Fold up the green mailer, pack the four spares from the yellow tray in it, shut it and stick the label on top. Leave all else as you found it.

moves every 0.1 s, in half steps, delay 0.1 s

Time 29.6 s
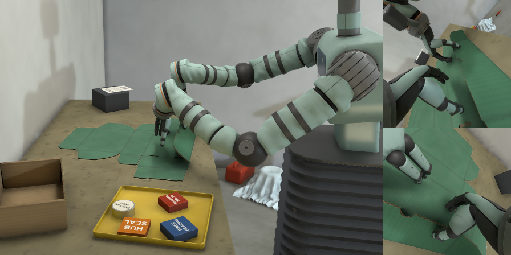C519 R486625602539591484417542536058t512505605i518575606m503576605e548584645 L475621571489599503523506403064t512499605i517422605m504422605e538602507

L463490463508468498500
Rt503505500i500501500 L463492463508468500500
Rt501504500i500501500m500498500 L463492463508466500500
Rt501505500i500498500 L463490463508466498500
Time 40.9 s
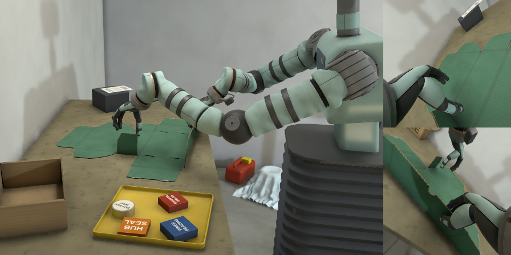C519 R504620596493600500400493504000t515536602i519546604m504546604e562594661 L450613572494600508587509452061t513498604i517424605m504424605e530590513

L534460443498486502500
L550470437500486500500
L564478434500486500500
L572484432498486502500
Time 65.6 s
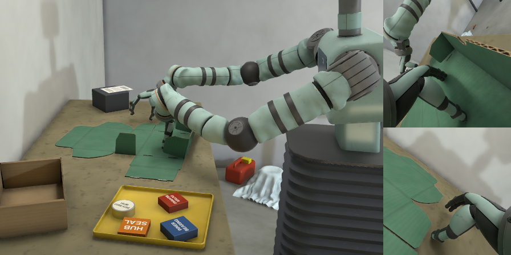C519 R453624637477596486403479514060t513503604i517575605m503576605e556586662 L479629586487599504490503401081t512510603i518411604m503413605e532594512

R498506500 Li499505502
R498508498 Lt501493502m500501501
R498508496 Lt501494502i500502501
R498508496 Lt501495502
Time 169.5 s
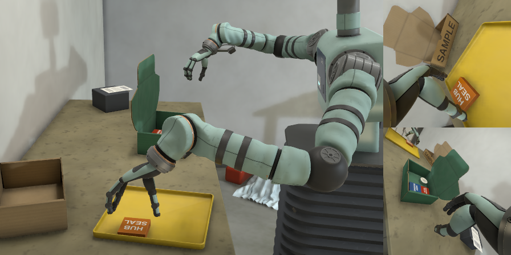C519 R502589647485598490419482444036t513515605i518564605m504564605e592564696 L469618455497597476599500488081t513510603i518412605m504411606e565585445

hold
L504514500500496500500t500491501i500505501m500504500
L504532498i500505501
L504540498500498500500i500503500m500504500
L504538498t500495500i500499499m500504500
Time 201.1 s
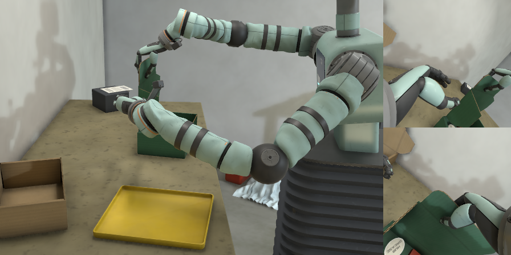C519 R462573580486599503402486517000t512535604i517544605m502545604e536545634 L459582540517513598599500483037t513486605i517436605m503437605e543595472

hold
R504498502t502520491i499485493m501494497
R502504504t501507498i500495498m501498499
R502508504t500499500i500501500m500501500
R502510504t500499500i499501500
Rt500498500i499501500m499502500
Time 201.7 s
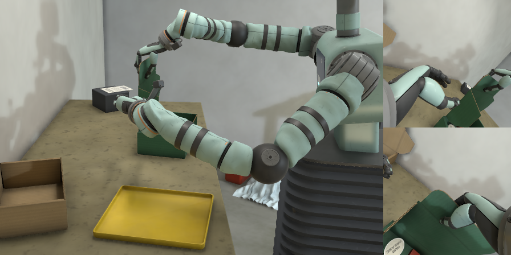C519 R462574580486599503403486517000t512533604i518546606m503546604e536546634 L459581540517513598599500483037t513486605i517436605m503437605e543595472

Rt500498500i499502500m500502500
Rt500494499i500506499m500506500
Rt501488500i500512500m500511501
Rt501484500i501516500m500515501
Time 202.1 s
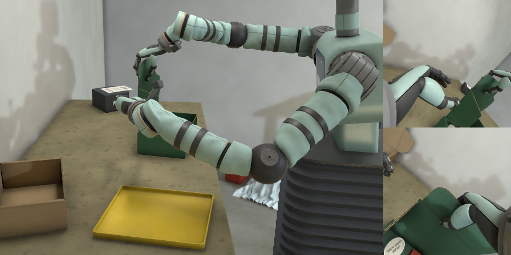C519 R462575581486599503402486517005t512530604i517548605m502549604e536546634 L459582540517513598599500483037t513486605i517436605m503437605e543595472

Rt501482500i501518500m501516500
Rt500482500i500518500m501518500
Rt500482500i500518500m501519500
Rt500483500i500517500m500519500
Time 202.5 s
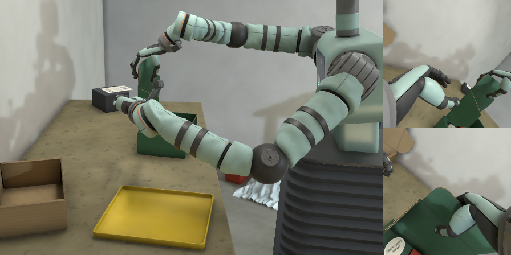C519 R462575580486599503402486517045t513511604i518569605m503568605e536546634 L459582540517513598599500483037t513486605i517436605m503437605e543595472

Rt500484499i500514499m500515500
hold
Ri500503499
hold
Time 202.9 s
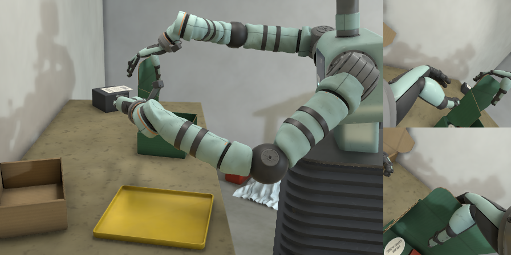C519 R462575580486599503402486517081t512491604i518588605m503588606e536546634 L459582540517513598599500483037t513486605i517436605m503437605e543595472

hold
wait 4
R504494500
hold
hold
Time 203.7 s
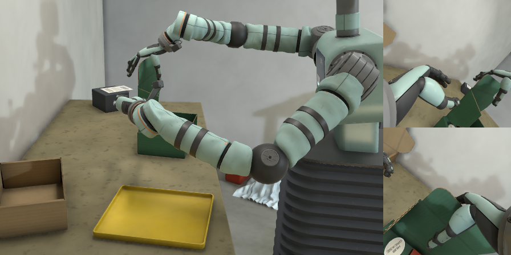C519 R462574580486599503402486517081t512490603i518587605m503589605e536546634 L459582540517513598599500483037t513486605i517436605m503437605e543595472

R502494502
L502494502
R504494502 L506486498496500502500
L510476492490498502500
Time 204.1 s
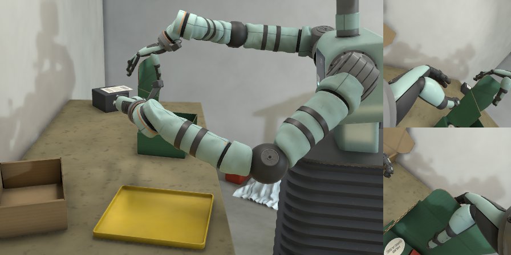C519 R462574580486599503402486517081t512490603i518587605m503589605e536546634 L459581540517514598599500483037t513486605i517436605m503437605e543595472

L514460486482498505500
R504494502 L517444481476498507500
L519434479470498507500
R504494502 L522430483468498509500
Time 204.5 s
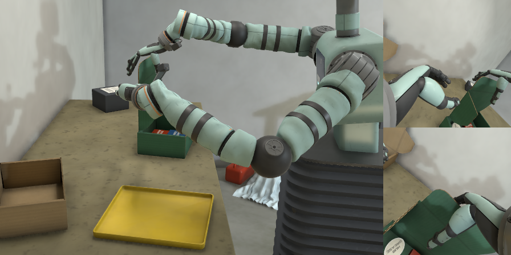C519 R462573580486599503402486517081t512490603i518587605m503589605e536545634 L462571536514532594599502485037t513486605i517436605m503437605e542584462

R504492504 L522436501466500509500
R504488506 L519444523466498509500
R504476514 L515456548466498509500
R507462522 L516464566466498509500
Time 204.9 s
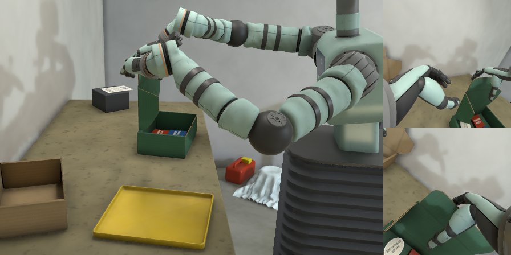C519 R462572581486599503402486517081t512490603i518587605m503589605e536545634 L465561538510552585599504486037t513485605i517436605m503437605e540572458

R509446534 L514468574466498509500
R511434542498500502500 L514470576466498509500
R513436550494502502500 L514470580466498509500
R516450558488502502500 L514470580466498509500
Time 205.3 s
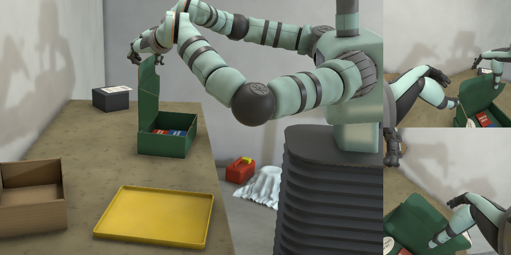C519 R463560588485599502403485517081t512490603i518587605m503589605e538540639 L467555553505573568599507486037t513485605i518436605m503436605e531559466

R518464566480502505500 L512476580466498509500
R520476571472502507500 L508482580466496509500
R520484575468502507500 L502490582466496509500
R522488577466502507500 L498496582466498509500
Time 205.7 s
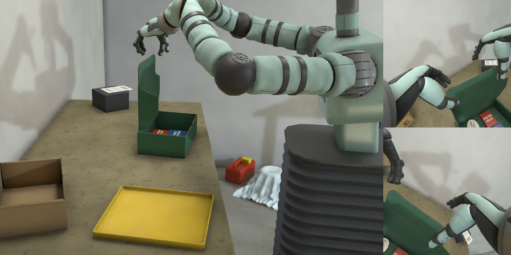C519 R467553602481597485404485522081t512490603i518587605m503589605e543540654 L468552570498588547599509486037t513485605i518436605m503436605e522548482

R520492577466502507500 L498500582466498509500
R516496574466502507500 L496504580466498509500
R510506572466502507500 L494506578466498509500
R502514570468502507500 L494508576468498509500
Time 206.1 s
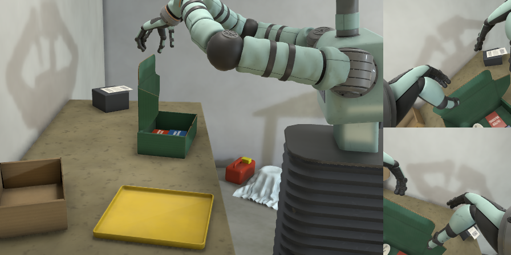C519 R470552618476589461405486527081t512490603i518587605m503589605e553547672 L466553587492597522598511484037t513485605i518436605m503436605e518539504

R494524566468502507500 L496516564474498509500
R488532564466502507500 L499528548480498507500
R484534562466502507500 L499544526488500504500
R484534560468502507500 L500554510
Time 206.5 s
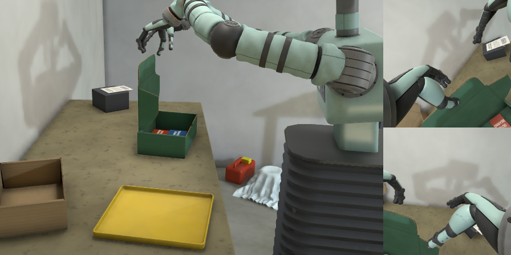C519 R468558633471575441406488532081t512490603i518587605m503589605e563557681 L465558600487599504598513483037t513485605i518436605m503436605e521535525

R484536560468502507500 L502554502500500500500
R486536560466502507500 L502548498
R486536558466502507500 L504536496
R483538550468504507500 L504522498
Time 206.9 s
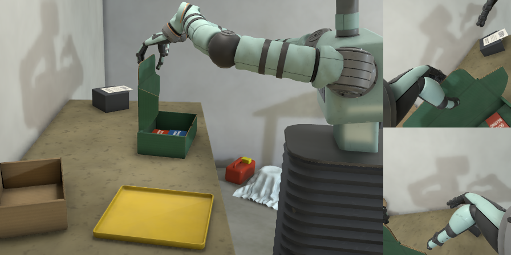C519 R463566647467556424407492535081t512490603i518587605m503589605e569568684 L465570601487599503598514483037t513485605i518436605m503436605e520542527

R483542531468504509500 L502508496
R484546508466502509500 L502500496500500500500
R484550484468502507500
R483552464470504507500
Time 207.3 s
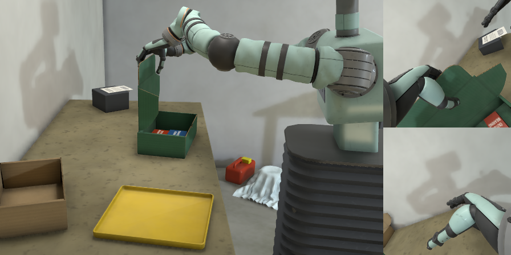C519 R459576653463533413408496538081t512490603i518587605m503589605e569579680 L465572601486599502598514483037t513485605i518436605m503436605e520544526

R485546452474504507500
R486534444480502505500
R492522444488500502500
R497510448
